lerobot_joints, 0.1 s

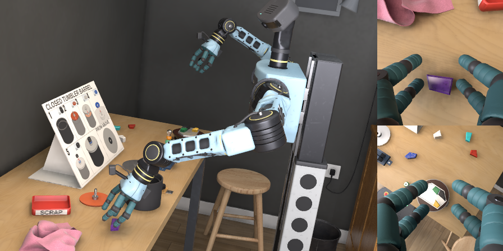R joints 97 110 -65 126 -67 85 -98, 364 -385 332, 47 25 -85, 47 -88 0, 29, tips 19 -23 131, 19 22 131, -19 23 131, -19 -23 131. L joints 110 91 -134 105 -123 42 -41, 477 499 43, 50 16 -85, 30 -95 0, 44, tips 19 30 131, 19 -30 131, -19 -30 131, -19 31 131. Torso joints 640. Base. Camera 181 1751 719, 8 -95 -29, -99 -12 12
{"right_j1.pos": 97.1, "right_j2.pos": 110.2, "right_j3.pos": -64.5, "right_j4.pos": 125.6, "right_j5.pos": -67.4, "right_j6.pos": 85.3, "right_j7.pos": -98.0, "right_grip.pos": 26, "right_thumb_x.pos": 18.6, "right_thumb_y.pos": -22.6, "right_thumb_z.pos": 131.0, "right_index_x.pos": 18.6, "right_index_y.pos": 22.5, "right_index_z.pos": 130.9, "right_middle_x.pos": -18.6, "right_middle_y.pos": 23.1, "right_middle_z.pos": 131.0, "right_ring_x.pos": -18.6, "right_ring_y.pos": -23.1, "right_ring_z.pos": 131.1, "left_j1.pos": 109.8, "left_j2.pos": 91.2, "left_j3.pos": -134.3, "left_j4.pos": 104.9, "left_j5.pos": -122.7, "left_j6.pos": 41.7, "left_j7.pos": -41.4, "left_grip.pos": 40, "left_thumb_x.pos": 18.6, "left_thumb_y.pos": 30.3, "left_thumb_z.pos": 130.7, "left_index_x.pos": 18.6, "left_index_y.pos": -30.3, "left_index_z.pos": 131.0, "left_middle_x.pos": -18.6, "left_middle_y.pos": -30.3, "left_middle_z.pos": 131.0, "left_ring_x.pos": -18.6, "left_ring_y.pos": 30.6, "left_ring_z.pos": 130.9, "t1.pos": 640.4, "forward.pos": 0.0, "left.pos": 0.0, "turn_left.pos": 0.0}

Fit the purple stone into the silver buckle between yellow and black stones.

{"right_j1.pos": 97.1, "right_j2.pos": 110.3, "right_j3.pos": -64.5, "right_j4.pos": 125.6, "right_j5.pos": -67.4, "right_j6.pos": 85.4, "right_j7.pos": -98.0, "right_grip.pos": 26, "right_thumb_x.pos": 18.6, "right_thumb_y.pos": -22.6, "right_thumb_z.pos": 131.0, "right_index_x.pos": 18.6, "right_index_y.pos": 23.3, "right_index_z.pos": 131.2, "right_middle_x.pos": -18.6, "right_middle_y.pos": 23.2, "right_middle_z.pos": 131.0, "right_ring_x.pos": -18.6, "right_ring_y.pos": -23.1, "right_ring_z.pos": 131.0, "left_j1.pos": 108.5, "left_j2.pos": 90.1, "left_j3.pos": -135.2, "left_j4.pos": 104.1, "left_j5.pos": -123.9, "left_j6.pos": 39.7, "left_j7.pos": -39.5, "left_grip.pos": 40, "left_thumb_x.pos": 18.6, "left_thumb_y.pos": 30.6, "left_thumb_z.pos": 130.7, "left_index_x.pos": 18.6, "left_index_y.pos": -30.8, "left_index_z.pos": 131.0, "left_middle_x.pos": -18.6, "left_middle_y.pos": -30.8, "left_middle_z.pos": 131.0, "left_ring_x.pos": -18.6, "left_ring_y.pos": 31.1, "left_ring_z.pos": 131.0, "t1.pos": 640.4, "forward.pos": 0.0, "left.pos": 0.0, "turn_left.pos": 0.0}
